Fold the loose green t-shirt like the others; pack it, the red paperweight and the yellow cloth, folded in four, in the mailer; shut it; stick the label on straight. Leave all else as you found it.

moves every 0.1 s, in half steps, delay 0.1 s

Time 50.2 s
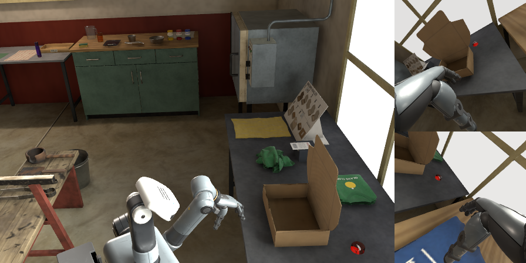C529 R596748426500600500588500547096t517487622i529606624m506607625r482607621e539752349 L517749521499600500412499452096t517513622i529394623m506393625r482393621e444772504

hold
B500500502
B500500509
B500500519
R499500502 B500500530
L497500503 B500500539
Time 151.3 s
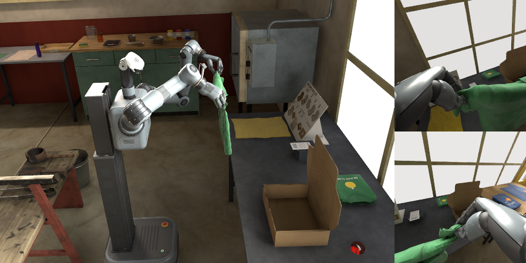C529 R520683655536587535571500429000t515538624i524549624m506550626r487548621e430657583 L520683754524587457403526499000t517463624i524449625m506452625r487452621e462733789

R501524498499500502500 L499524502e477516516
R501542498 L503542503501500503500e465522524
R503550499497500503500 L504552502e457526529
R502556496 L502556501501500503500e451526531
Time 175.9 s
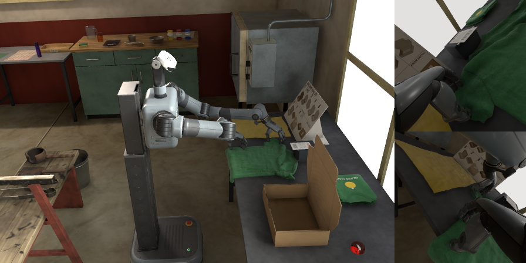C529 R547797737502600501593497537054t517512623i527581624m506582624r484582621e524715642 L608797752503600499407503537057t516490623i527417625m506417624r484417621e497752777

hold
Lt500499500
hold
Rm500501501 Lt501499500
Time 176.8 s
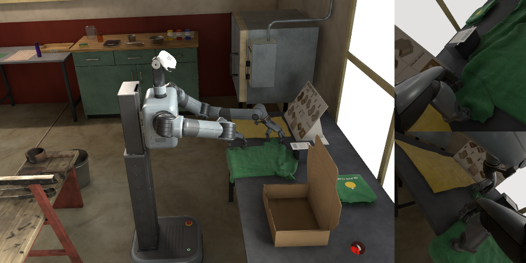C529 R547797737502600501593497537048t517514623i526578624m506579624r485578621e524715642 L608798752503600499407503537051t517488623i527420625m506421625r485421621e497752777

Ri500496500m500495500r500495500 Lt500495500i500505500m500505500r500505500
Rt500504500i500496500m500495500r500495500 Li500505500m500505500r500505500
Rt500504500i500496500m500495500r500495500 Lt501495500i500505500m500505500r500505500
Rt500505500i500496500m500495500r500495500 Lt501495500i499505500m500505500r500505500
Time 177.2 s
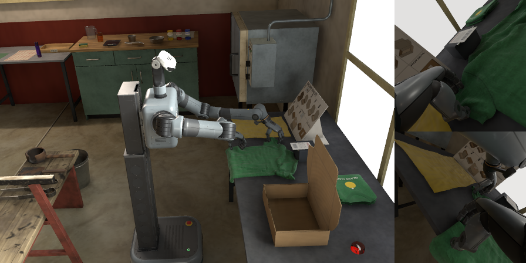C529 R547797737502600501593498537040t516516624i526572624m506573624r485571621e524715642 L608797752503600499407503537042t516485623i526426625m506428625r485428621e497752777

Ri500496500m500495500r500495500 Li499505500m500505500r500505500
Rt501505500i500496500m500495500r500495500 Lt500495500i499506500m500505500r500505500
Rt501505500i500496500m500495500r500495500 Lt500495500i499506500m500505500r500505500
Rt501506500i500496500m500495500r500495500 Lt500495500i499506500m500505500r500505500
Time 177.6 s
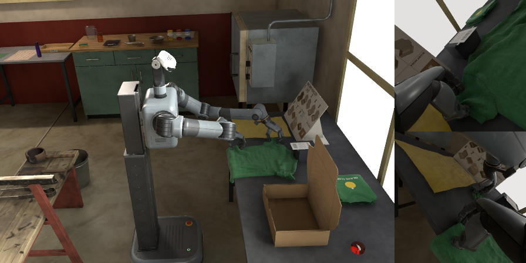C529 R547797737502600501593498537033t516519624i525568624m506568624r486566621e524715642 L608797751503600499407503537033t516482623i525432625m506433625r486433621e497753777

Rt500506500i500496500m500495500r500495500 L500510500t500495500i499506500m500505500r500505500
Rt500506500i500496500m500495500r500495500 Lt500494500i499506500m500505500r500505500
Rt500506500i500496500m500495500r500495500 Li499507499m500505500r500505500
Rt500507500i500496500m500495500r500495500 L501508503t501494500i499507499m500505500r500505500
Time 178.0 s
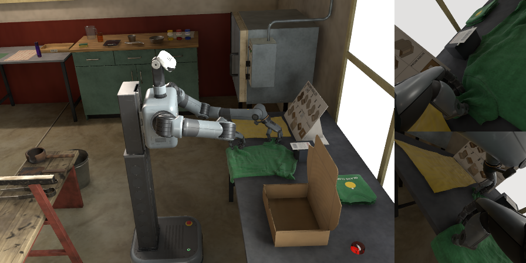C529 R547797737502600501593498537022t516524624i525562624m506563625r486559621e524715642 L608797751503600499407503537021t516478624i525440625m506440625r486440621e497753777

Rt501507500i500496500m500494500r500495500 Lt501493500i499506500m500505500r500505500
Rt501507499i500496500m500494499r500495500 Lt501493500i500505500m500505500r500505500
Rt501507499i500496500m500494499r500495500 Lt500492500i499505500m500505500r500505500
Rt500506500i500495500m500494500r500494500 L500510500t500492500i499506500m500505500r500505500
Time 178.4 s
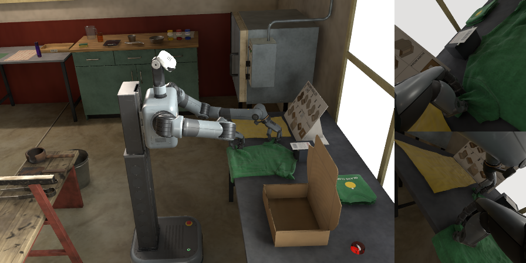C529 R547797737502600501593497537012t517530624i525558625m506558625r487554621e524715642 L608797751503600499407503537012t517474624i524446625m506446625r487446621e497753777

R500504500t500505500i500495500m500495500r500495500 Lt500492499i499506499m500505500r500505500
Rt500505500i500495500m500494500 L500508500t500490499m500505499r500504500
R500508500t500506500i499495500m500493499 Lt501487497i499506498m500503499r500503500
Rt500506500i499494499m500498499 Lt503474492i499512495m500506497
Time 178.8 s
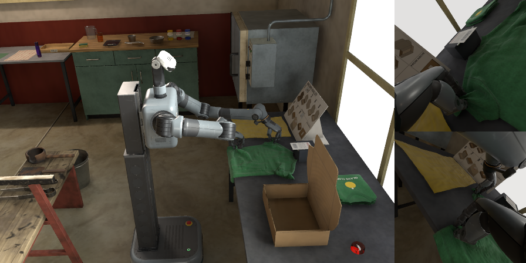C529 R547797737503600501593497537003t517534624i524553625m506553626r487549621e524715642 L607797751503600499407503537004t516471625i524451625m506450625r487451621e497753777

Rt501505499i500496499m500497499 Lt505463484i498519490m500510494
R499506497t502519494i499489496m500492497 Lt505462483i498520490m500511494
R501506498t504530487i499482492m500488495
R500508500t505537482i498478490m500486493 L502508501
hold
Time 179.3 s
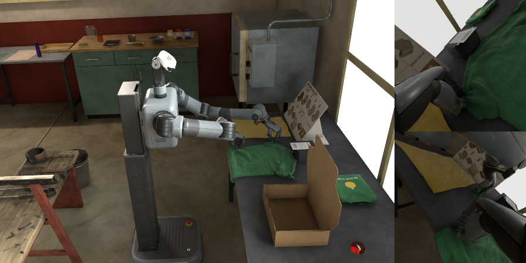C529 R547797737503600501593497537000t516536624i524552625m506553626r487548621e524715642 L607797751503600499407503537002t516468624i524450625m506450625r487452621e497753777

Lt505463483i498521489
hold
Rm500486493
hold
hold
hold
hold
R498506499
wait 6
R499502497 L503500499
R499498497 L502492496
R499490497 L501478494
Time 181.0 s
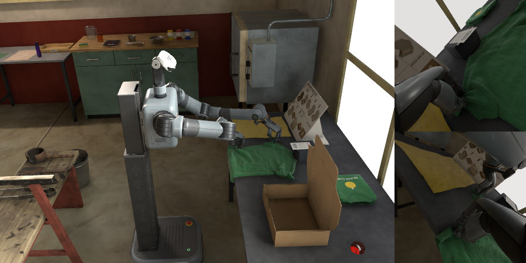C529 R547796737503600501593497537000t516537624i524552625m506552626r487548621e524715641 L607797751503600499407503537001t516468624i524450625m506450625r487453621e497753777

R498480495500498500500 L500466489
R497478492502498501500 L500462485
R497480492504500502500 L500466480503500499500
R500484491509500500500 L500472476505500498500
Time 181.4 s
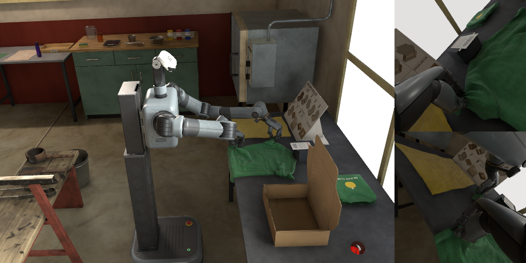C529 R547793736502600502592497538000t516537624i524552625m506552626r487548621e524713639 L608792749503600499407503537002t516468624i524450625m506449625r487453621e498752778

R500486489513500499500 L500476471508500497500
R498490486517500501500 L501476468509500495500
R498488486517500501500e497502463 L501476468509500495500
R498490484515500500500 L499480467509500495500
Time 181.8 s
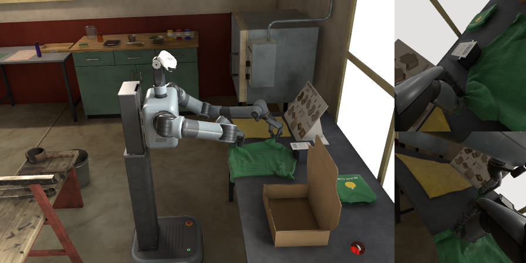C529 R547790734502599512592494538000t516537624i524552625m506552626r487548621e524714630 L608785743505600505407503537002t516468624i524450625m506449625r487453621e499751776

R498492484515500500500 L500482465511500494500
R498492484515500500500 L498486464511500494500
R499492482515502500500 L498488460509500495500
R498494479518500499500 L499490462509500495500
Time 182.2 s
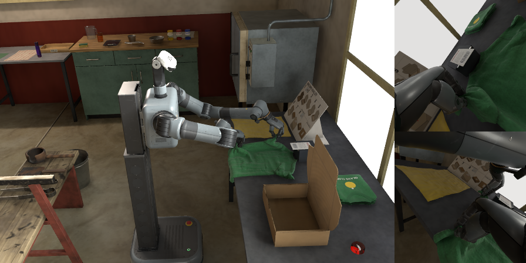C529 R546788731502598522592490537000t516537624i524552625m506552626r487548621e523715624 L608782736509599512407504537002t516468624i524450625m506449625r487453621e501751774

R497496481518500499500 L498492464509500495500
R498496484513500501500 L499494469508500497500
R498496490508500501500 L501496478505498498500
R500498496504500500500 L500498489
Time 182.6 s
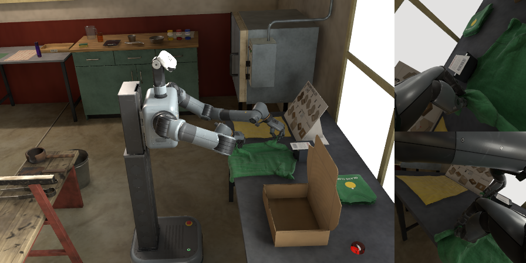C529 R546787728502594533592486535000t516537624i524552625m506552626r487548621e520719616 L608780729512598518407504538002t516468624i524450625m506449626r487453621e502751770

R498500499e499498497 L500500496501500498500
Re502494501
hold
hold
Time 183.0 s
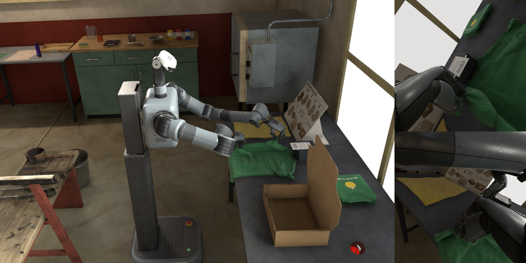C529 R546787727502594535592485535000t516537624i524552625m506552626r487548621e519719614 L608780727513597519407505537002t516468624i524450625m506449626r487453621e503751769

hold
hold
hold
R500500496504500500500 L499500493504500500500
R501500492511500500500 L499500482510498498500
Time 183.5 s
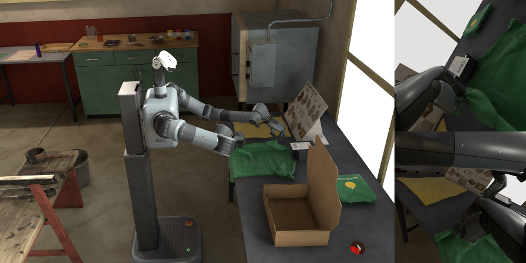C529 R546786727502594535592485535000t516537624i524552625m506552626r487548621e519719614 L608780728513597520407505537002t516468624i524450625m506449626r487453621e503751769

R503498484518502499500 L499500469513498495500
R503498479522502499500 L499502462518498495500
R503500479524500500500 L498504460520498494500
R503500479524500500500 L498504460520496494500
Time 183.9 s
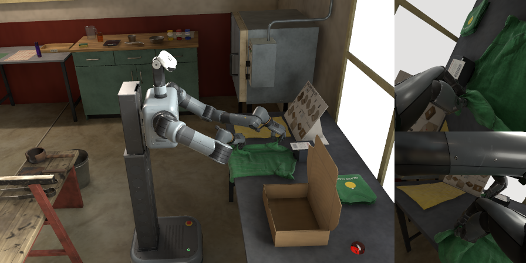C529 R546786724502588547593480532000t516537624i524552625m506552626r487548621e515724607 L608780721515594531407503536002t516468624i524450625m506449626r487453621e504751765

R503502479524500500500e459540460 L498506460518496493500
R503504479524500500500e456542465 L497508462520498494500
R503506479524502500500e452548470 L497512463519498496500
R502508481524502500500 L497518463519496496500
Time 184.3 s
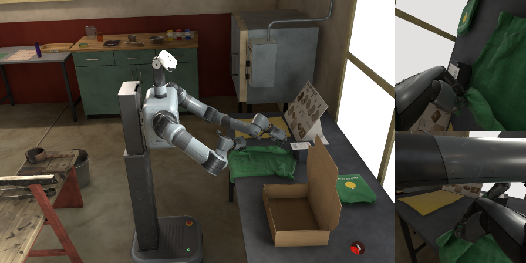C529 R547786720502577564593474527000t515537624i524552625m506552626r487548621e504735597 L607782712518587546406502534001t516468624i524450625m506449626r487453621e507749756

R504510482524500500500 L496522465519496496500
R503512484524500500500 L498522466521496496500
R502512486522500499500 L500524471521496498500
R502514486522500499500 L500528476518496499500
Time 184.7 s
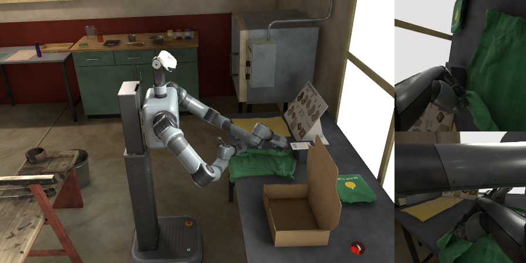C529 R547788718502566575593471523000t515537624i524552625m506552626r487548621e494746594 L607786707519579558405499532001t516468624i524450625m506449626r487453621e509748748

R500512489518500499500 L499526482513496499500
R500512489513500499500 L499518488512498499500
L500510496
hold
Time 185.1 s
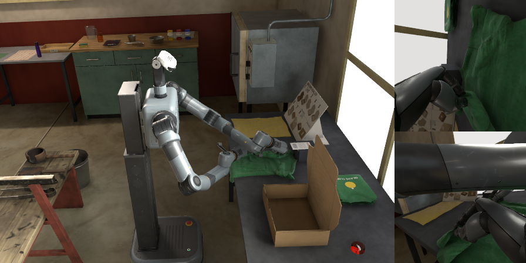C529 R548790716502557582593468520000t515537624i524552625m506552626r487548621e476761597 L607791703518573566404497529001t516468624i524450625m506449625r487453621e509746739

hold
R500500500
hold
hold
hold
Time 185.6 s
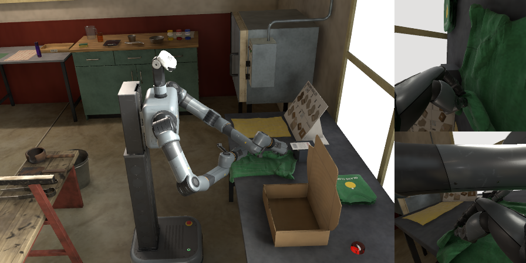C529 R548790716502557582593468520000t515537624i524552625m506552626r487548621e476761598 L607791703518573566404497529001t516468624i524450625m506449625r487453621e509747739

hold
L500506500t504467486i499518491m500509494r500498500
L500512500t502483494i500503498m500497498r499489501
Lt501503499i501486501m500486500r498480500
Lt501510500i501485500m500483500r499484500
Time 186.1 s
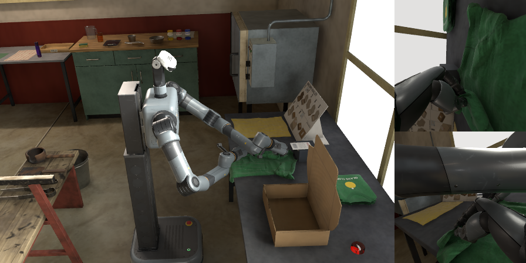C529 R548790716502557582593468520000t515537624i524552625m506552626r487548621e476761598 L607792704518573566404497529005t516466623i524446625m506443625r486442622e509747739

L500500500t501513500i502481499m500485499r499492499
Lt500510500i501488499m500491499r499493500
Lt500503500i501494500m500497500
Li500499500
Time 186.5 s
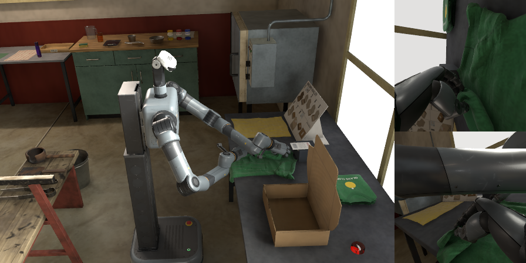C529 R548790716502557582593468520000t515537624i524552625m506552626r487548621e476761598 L607792703518573566404497529033t517478623i526429624m506429624r485430621e509747739

Lr500499500
Li500501500
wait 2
L497484497
L495468491
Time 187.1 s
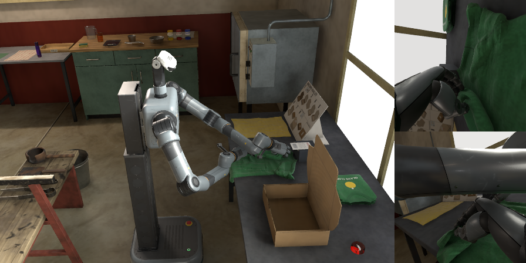C529 R548790716502557582593468520000t515537624i524552625m506552626r487548621e476761597 L607792703518573566404497529032t517478623i526429624m506429625r485429621e509747739

L490448489
L486438492497500501500
L485442504490500502500e506496531
L484454521482502505500
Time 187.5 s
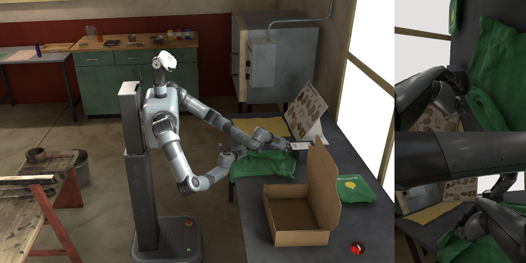C529 R548790716502557582593468520000t515537624i524552625m506552626r487548621e476761598 L604780702518575564405497530032t517478623i526429624m506429625r485429621e510746743

L480460535476502509500
L479458541474502510500
L479458543473502508500
L477458547473502508500
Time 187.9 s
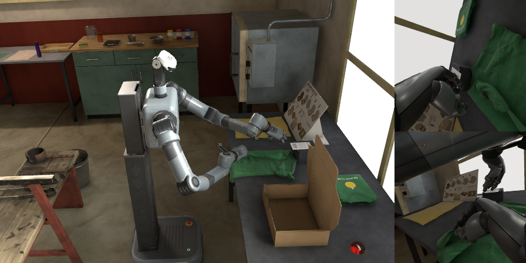C529 R548790716502557582593468520000t515537624i524552625m506552626r487548621e476761598 L600772708515585550405497532032t517478623i526429624m506429625r485429621e509748752

L476462549473502508500
L477466551472502509500
L478470558474502508500
L478474565477502507500
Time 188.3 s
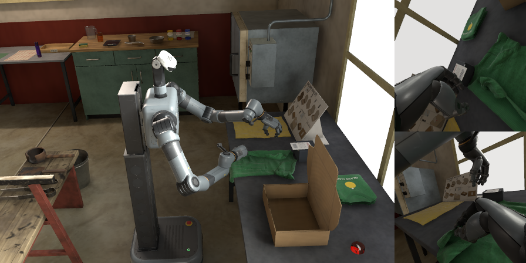C529 R548790716502557582593468520000t515537624i524552625m506552626r487548621e476761598 L595765718510595531406499534032t517478623i526429624m506429625r485429621e504752762

L478480569480502506500
L479484572482502507500
L479486572482502507500
L481488572482502505500
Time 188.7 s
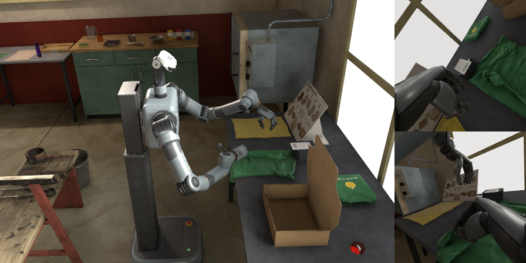C529 R548790716502557582593468520000t515537624i524552625m506552626r487548621e476761598 L590760733507599516407501536032t517478623i526429624m506429625r485429621e498755771

L480490574482502505500
L479490572482502505500
L483492558487502505500
L488494541489500504500
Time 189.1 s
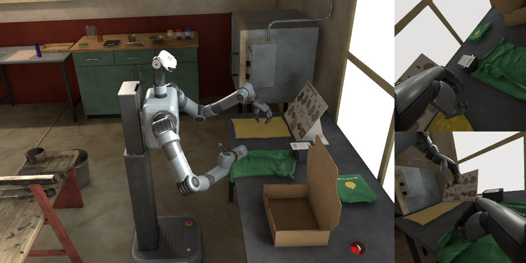C529 R548790716502557582593468520000t515537624i524552625m506552626r487548621e476761598 L586758748504600502407503537032t517478623i526429624m506429625r485429621e491757779

L496496520
hold
R500500500 L500500500
hold
hold
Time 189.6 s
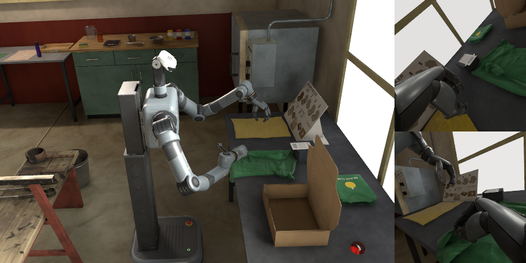C529 R548790716502557582593468520000t515537624i524552625m506552626r487548621e476761598 L585758751502600499407503537032t517478623i526429624m506429625r485429621e489757781

R500500500500494500500
R502498501500488500500
R502498501500480500500
R502498501500472500500
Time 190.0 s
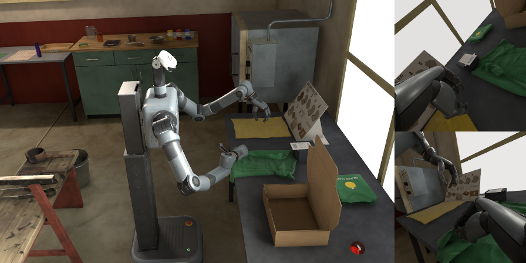C529 R548790716495557582591468528000t515537624i524552625m506552626r487548621e477761598 L585758751502600499407502537032t517478623i526429624m506429625r485429621e489757781

R502498501500470500500e517500512
R504496502502468501500
R501498503502468501500
R503496503501470498500
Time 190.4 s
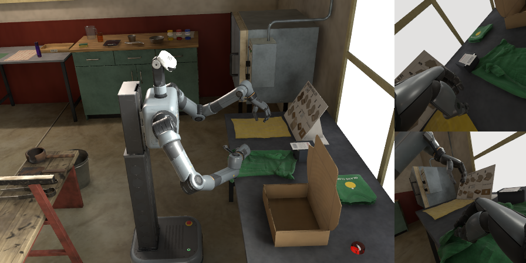C529 R547790716478556580583468545000t515537624i524552625m506552626r487548621e480761600 L585758751502600499407502537032t517478623i526429624m506429625r485429621e489757781

R503496503501470498500
R504496502500470500500
R501498503500470500500
R501498503500470500500
